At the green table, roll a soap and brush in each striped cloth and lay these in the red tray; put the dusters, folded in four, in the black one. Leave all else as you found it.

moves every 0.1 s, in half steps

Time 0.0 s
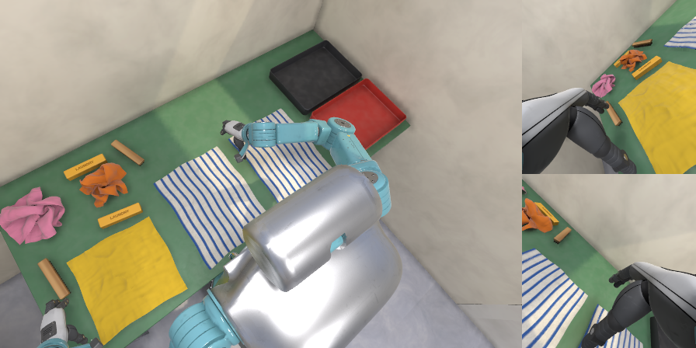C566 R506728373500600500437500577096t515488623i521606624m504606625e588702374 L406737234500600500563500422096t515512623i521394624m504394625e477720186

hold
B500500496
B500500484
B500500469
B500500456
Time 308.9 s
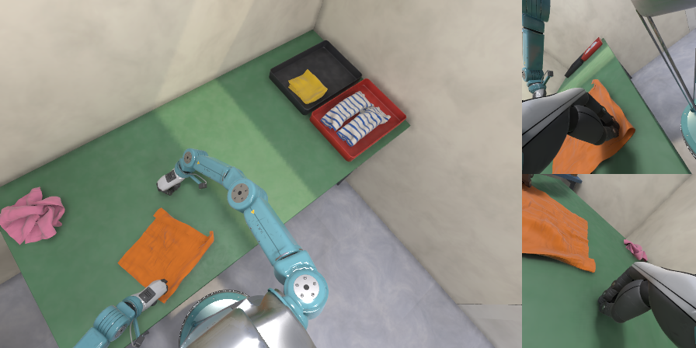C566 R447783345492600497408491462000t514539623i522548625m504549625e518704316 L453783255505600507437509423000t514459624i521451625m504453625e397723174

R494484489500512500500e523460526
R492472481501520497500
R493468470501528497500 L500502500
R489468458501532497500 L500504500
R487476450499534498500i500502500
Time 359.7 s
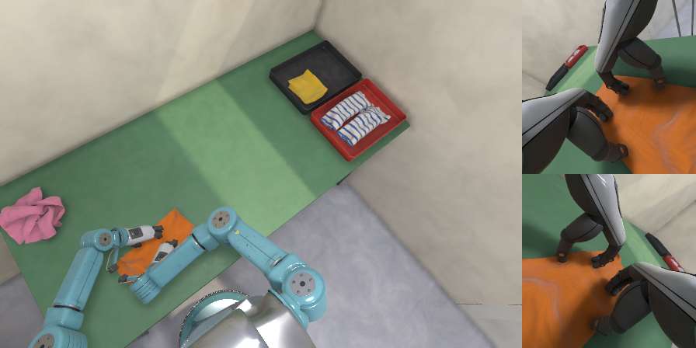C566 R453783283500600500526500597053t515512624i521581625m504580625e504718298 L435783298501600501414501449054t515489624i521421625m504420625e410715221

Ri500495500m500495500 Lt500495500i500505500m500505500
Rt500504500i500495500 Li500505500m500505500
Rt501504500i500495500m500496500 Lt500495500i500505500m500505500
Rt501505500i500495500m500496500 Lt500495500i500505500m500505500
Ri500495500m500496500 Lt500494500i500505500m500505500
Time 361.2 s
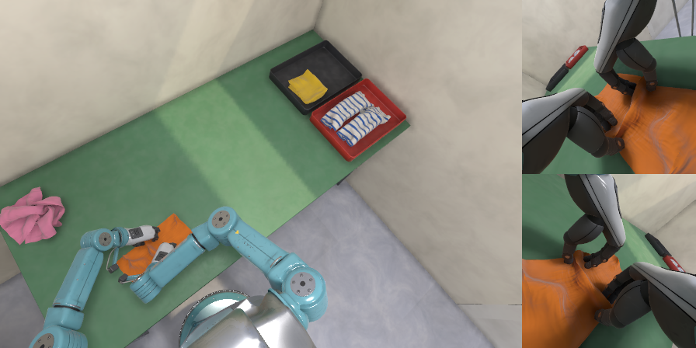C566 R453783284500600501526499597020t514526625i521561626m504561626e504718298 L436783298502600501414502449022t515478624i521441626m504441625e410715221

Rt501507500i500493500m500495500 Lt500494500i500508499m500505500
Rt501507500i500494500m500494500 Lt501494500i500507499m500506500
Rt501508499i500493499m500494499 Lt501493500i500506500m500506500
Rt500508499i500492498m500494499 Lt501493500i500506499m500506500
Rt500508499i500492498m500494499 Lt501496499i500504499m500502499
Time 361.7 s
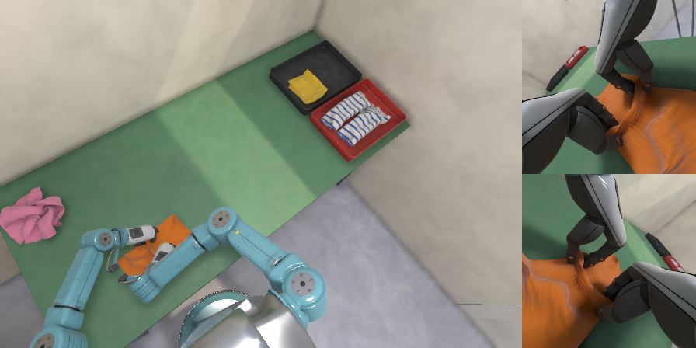C566 R453783284500600500526500597006t515532625i521554626m504553625e504718298 L436783298502600501414502449012t514474625i522448626m504447626e410715221

Rt500503499i500498499m500495500 Lt501489498i499506498m500505498
Rm500495500 Lt502482496i498510496m500507497
Rt500508498i499495499m500498499 Lt502478494i498511495m501508496
Rt501514496i499491497m500498498 Lt502482495i499510496m501506498
Rt502520494i499488495m501496497
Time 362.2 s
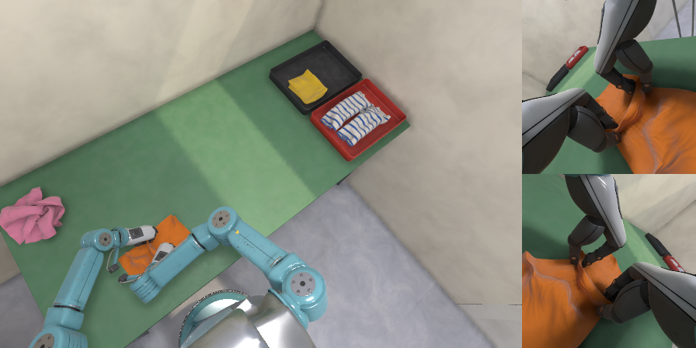C566 R453783284500600501526500597003t515533625i521552626m504551626e504718299 L436783298502600501414502449002t514469624i520453624m505451625e410715220

Rt502520494i499487495 Lm500505498
Rt502521493m501494497 Lt502483495i498510495m500506497
hold
Lt502483495
Li501512495
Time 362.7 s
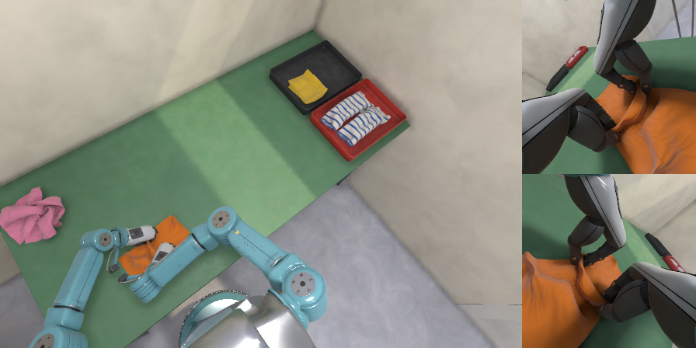C566 R453783284500600501526500596002t516534625i523550625m505551626e504718298 L436783298502600501414502449001t514468624i518451625m504452625e410715220

hold
hold
hold
hold
R502498499 L497500499
R502490499 L497492499
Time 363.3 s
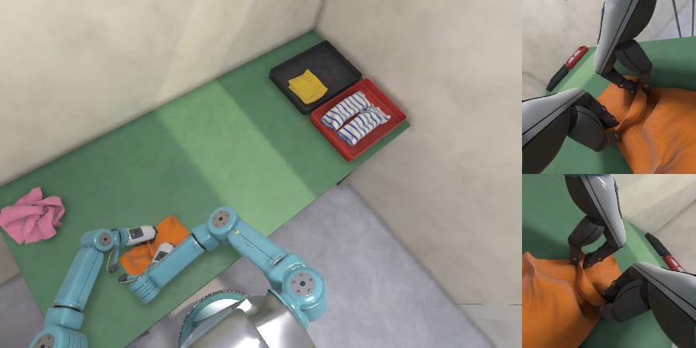C566 R453783284500600500526500596002t516534625i523550625m505551625e504718299 L436783298502600501414502449001t515468624i523452625m504452625e410715220

R502480499 L497480499t501483495
R501470497 L497468499e482478496
R502466499m500494497 L497464499
R500468500e496480509 L496466502t501483495
R500474500e494478510 L498472501m500506497
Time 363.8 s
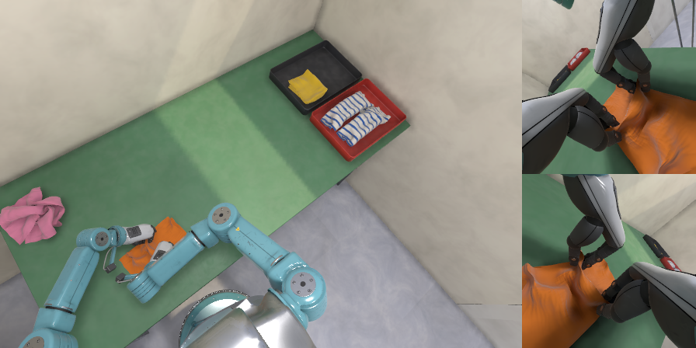C566 R453776283500600500526500597001t515534625i523549625m505551625e504715301 L436776298502600501414502449001t516468624i523452625m504451625e407711219

R502480499e493480508 L498478501
R502490499 L497488499
R500496500 Lt501482495
hold
hold
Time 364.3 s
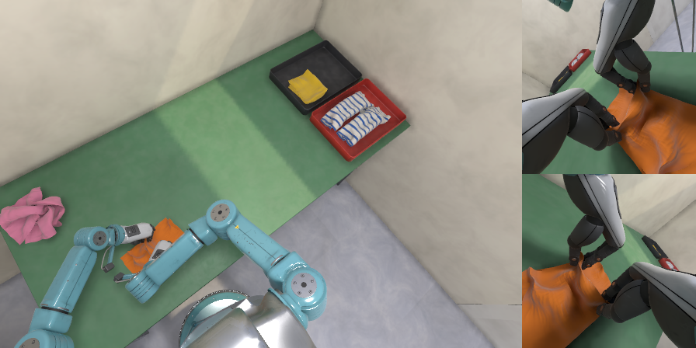C566 R453773284500600500526500597001t515534625i523549625m505551625e503712302 L436773298502600501414502449001t516467625i523452625m504451625e405710219

R500484500502502504500e495482507 L496482502496496497500t501482494m501507497
R500464500503504505500e490462515 L495464503494494494500
R501448502505506509500e487444518 L492448502493492490500
R501438502506508511500e484434517 L491438500490490490500
R501432502506508511500e485430515 L491432500489490488500
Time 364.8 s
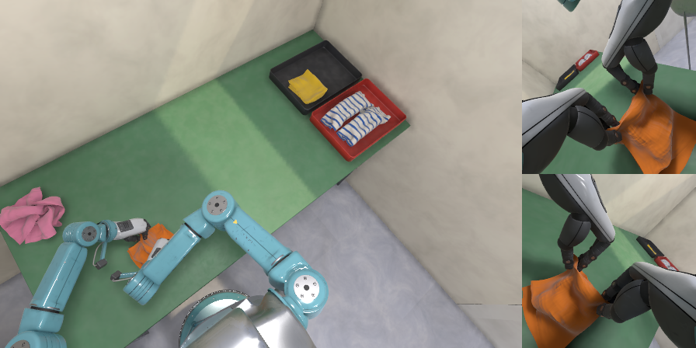C566 R453761284492600504531498595001t515534625i523549625m505551625e500702305 L434761298509599495418505443001t516467625i523452625m504452626e403705219

R502434504506506511500e489432513 L493432499489488488500
R503438505506502511500e492438511 L491436500492486489500
R501446506507498508500e499448512 L492444498493484490500
R498458513505486504500e504446512 L492458498496478493500
R497470520504476500500e510442515 L489470497501470497500
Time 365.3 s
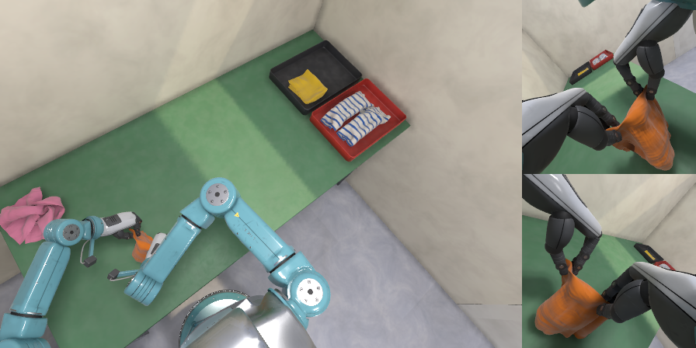C566 R453746286485598509526496596001t515534625i523549625m505551625e499685309 L433746297518598492429507430000t516467625i523452625m504452626e399699217

R496478522504468498500e520450521 L488480495504466498500
R496480522504466498500e526462522 L488482495504466498500
R496482522504466500500e528468523 L490482494504466498500
R497482524504466500500 L490480494504466498500
R499480523504466498500 L490480494504466498500
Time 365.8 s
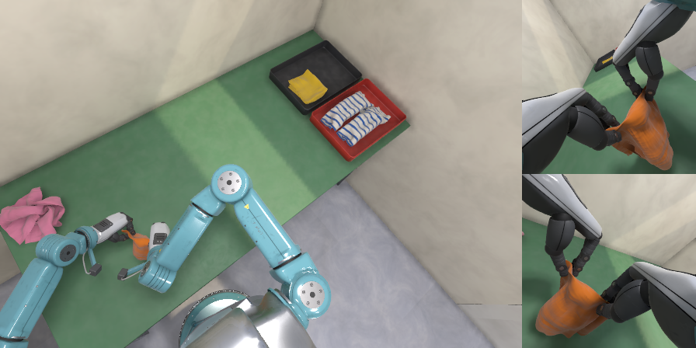C566 R452741293483598508496492600001t516534625i523549625m505551625e506675314 L429741296521598501455511411000t515467625i523452625m504452626e392696206

R499480523504466498500 L490482494504466498500
R496484522504466500500 L490486494504466500500
R495488521503466501500 L492486493504466500500
R494492519503466501500 L498490492502466499500
R493496520503466501500 L501496490502466499500
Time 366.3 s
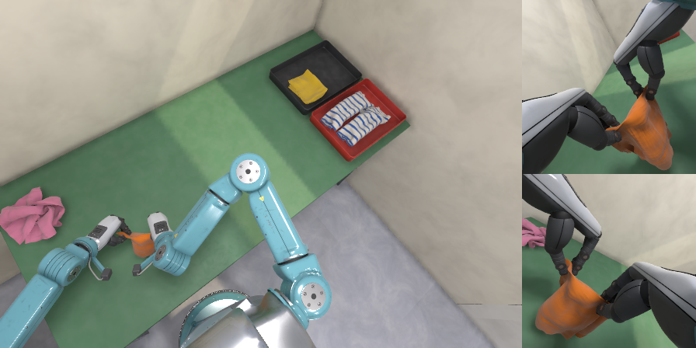C566 R451738298482598505464489593001t516534625i523549625m505551625e516670320 L428738295519598511485514402000t515467625i523452625m504452626e388692199

R492496518503466501500 L501498490503466501500
R492496518503466501500 L502498492503466501500
R492498518504466503500 L504498491503466501500e500506496
R492498518502466504500 L504498491503466501500
R492498518501466502500 L502498492504466503500
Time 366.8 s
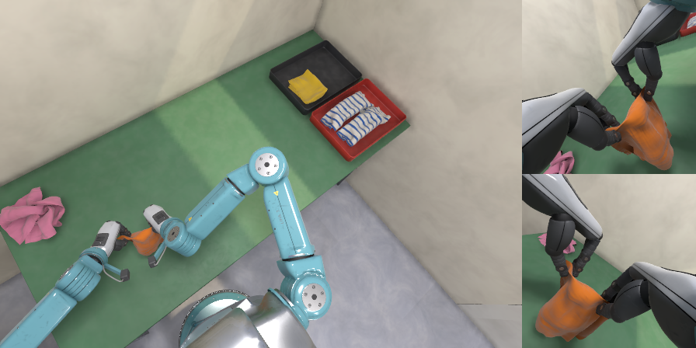C566 R449737302479598502440486578001t516534625i523549625m505551625e528668324 L428737293514597518512516402000t515467625i523452625m504452626e387694196

R490498519503466501500 L502498492504466503500
R489498517504466503500 L504498491503466501500
R491498516504468503500 L504498491503466501500
R492498515503472501500 L503498494501470502500
R495500512500478500500 L502498495501478502500
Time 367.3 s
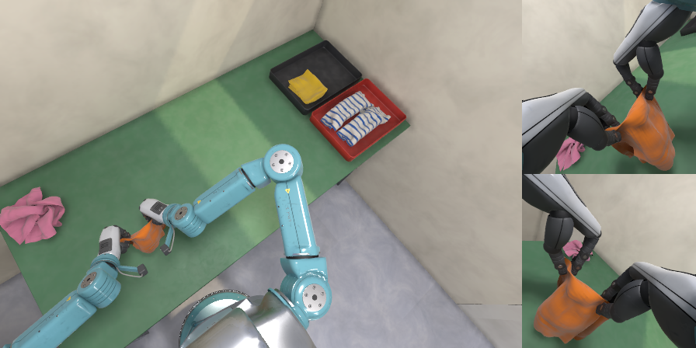C566 R446736307479598498418483555001t517534625i523549625m505550625e537668326 L429736291505597524543520412000t515467625i523452625m504452626e390699200

R498500508500488500500e506492499 L501500497500488500500
L499502498500496500500
hold
hold
hold
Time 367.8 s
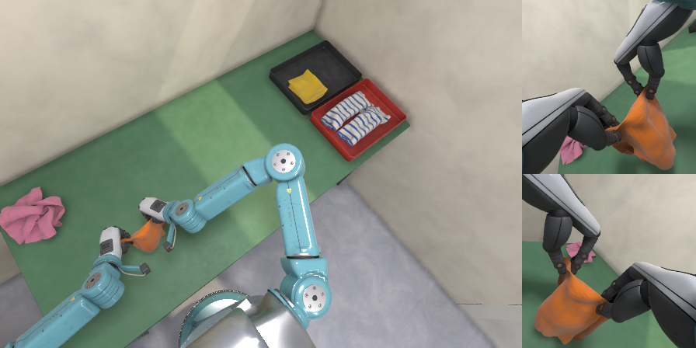C566 R446737307479598497416483552001t517534625i523549625m505550625e538667326 L429736290504597525546520413000t515467625i523452625m504452626e390699201

hold
hold
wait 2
B501496499
B503490499
B504483498
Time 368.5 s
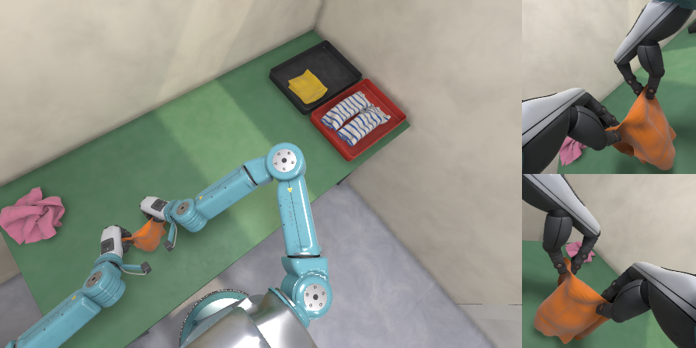C566 R447736309479598498417483552001t517534625i523549625m505550625e539667328 L430736292505597525546520413000t515467625i523452625m504452626e391699202

B505477497
B506472496
B507466496
B509461495
B510456494
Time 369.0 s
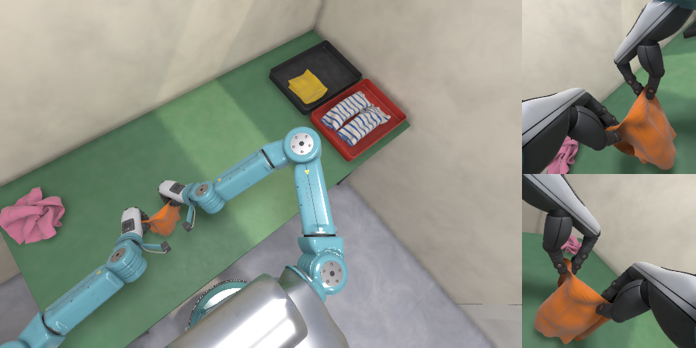C566 R459736324479598498417483554001t517534625i523549625m505550625e551667341 L442736307505597525544520413000t515467625i523452625m504452626e402699218

B511451493
B512447493
B513443492
B513440492
B513437492
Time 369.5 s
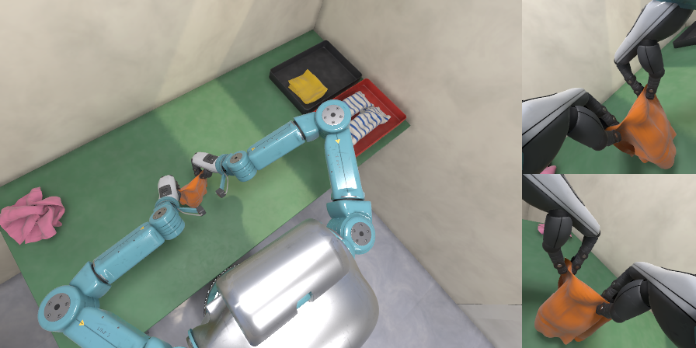C566 R481737350479598498419483556001t517534625i523549625m505550625e574667365 L463737334506597524542520411000t515467625i523452625m504452626e421699246

B514434491
B515432491
B515431491
B515430491
B516430491
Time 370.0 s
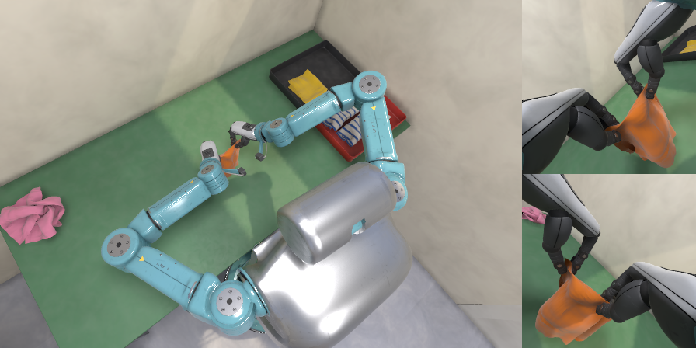C566 R510737382478598499421483559001t517534625i523549625m505550625e603667393 L492737366506597524539520410000t515467625i523452625m504452626e446699280

B516431491
B515432490
B514432490
B514434491
B514437492
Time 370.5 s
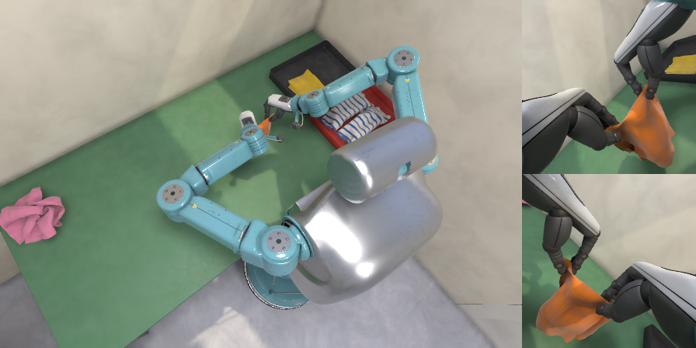C566 R537737410478598500423483561001t517534625i523549625m505550625e634667421 L519737394507597524536520409000t515467625i523452625m504452626e473699313

B513440492
B512444493
B512448493
B511451493
B510456494
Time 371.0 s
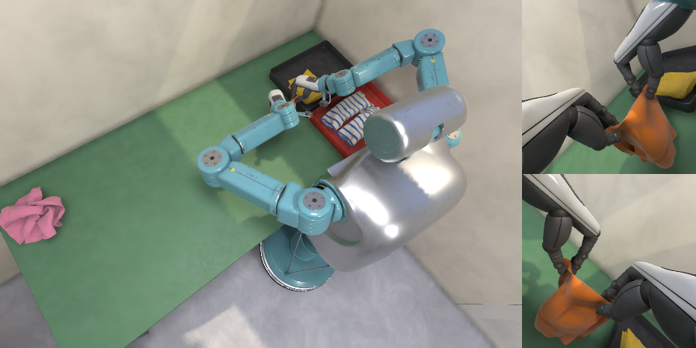C566 R565737437478598501425483564001t517534625i523549625m505550625e659667442 L546737422508597524533520408000t515467625i523452625m504452626e495699339

B509461495
B507467496
B506473496
B505478497
B504484498
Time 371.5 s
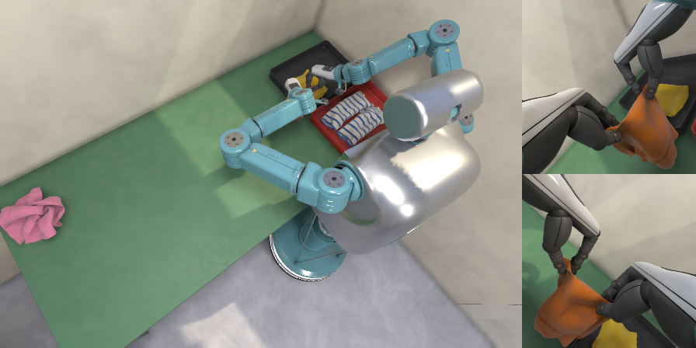C566 R580737450478598501426483565001t517534625i523549625m505550625e674667454 L561737436508597524531520407000t515467625i523452625m504452626e508699354

B502490499
hold
hold
hold
hold
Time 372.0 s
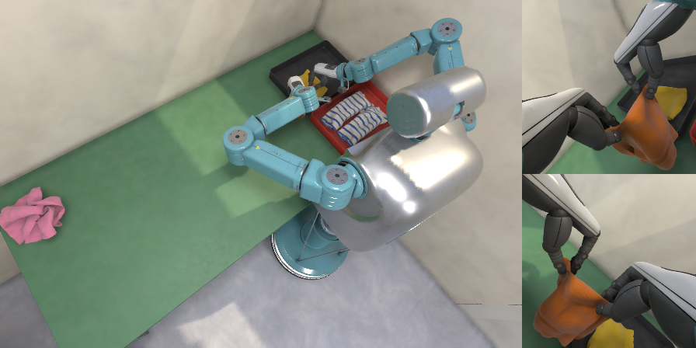C566 R582737452478598501426483565001t517534625i523549625m505550625e676667456 L562736437508597524531520407000t515467625i523452625m504452626e510699355

hold
R500500500 L500500500
hold
hold
hold
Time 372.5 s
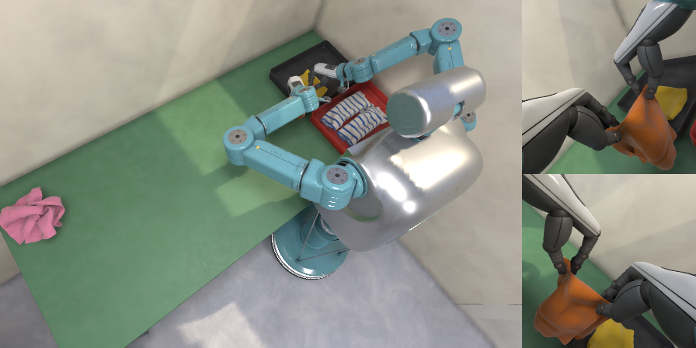C566 R582737452478598501426483565001t517534625i523549625m505550625e676667456 L562737438508597524531520407000t515467625i523452625m504452626e510699355

hold
hold
hold
hold
hold
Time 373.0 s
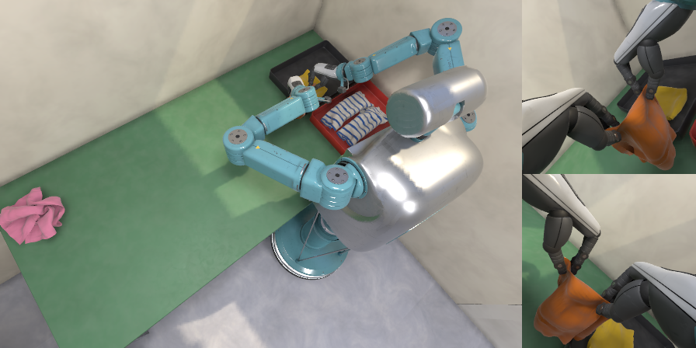C566 R582737452478598501426483565001t517534625i523549625m505550625e676667456 L563737438508597524531520407000t515467625i523452625m504452626e510699355

hold
hold
hold
hold
hold
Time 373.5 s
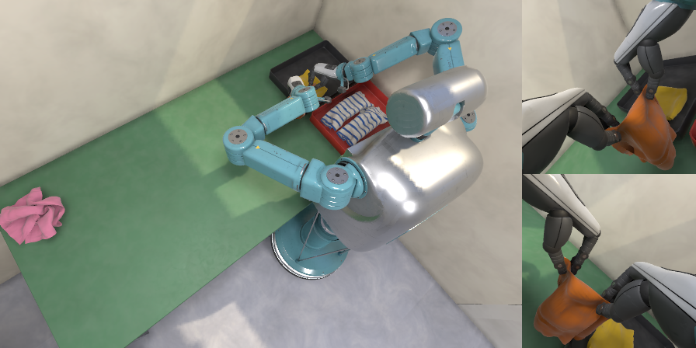C566 R582737452478598501426483565001t517534625i523549625m505550625e676667456 L563737438508597524531520407000t515467625i523452625m504452626e510699355

hold
hold
R502498517501500502500 L502498517501500502500
R506496536504498503500 L505496534504498503500
R509496554505498504500 L507494551505498504500
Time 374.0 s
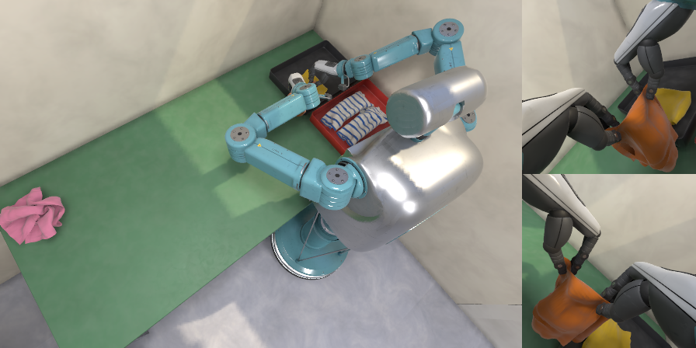C566 R582736457477597502426481564001t517534625i523549625m505550625e677667456 L563736443507597525532522408000t515467625i523452625m504452626e512700358

R510494565505498504500 L508494561506498503500
R510494569507498505500 L508494566507498505500
R510492569507498505500e521494498 L509494568507498505500
R510494569507498505500 L509494568507498505500
R508492570507498505500 L507494567507498505500e535490540
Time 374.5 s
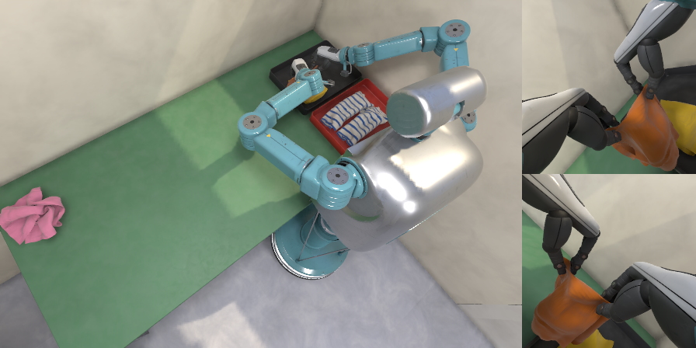C566 R585734475473596508426474562001t517534625i523549625m505550625e683667455 L566734461503595531532528410000t515467625i523452625m504451626e520700369

R507496571507498505500 L505496568508498507500
R504498571507500505500 L502498567508498507500
R501504570507500505500 L499502569507500505500
R498506572507500505500 L494504569507500505500
R497508570507500505500 L494506569508500507500
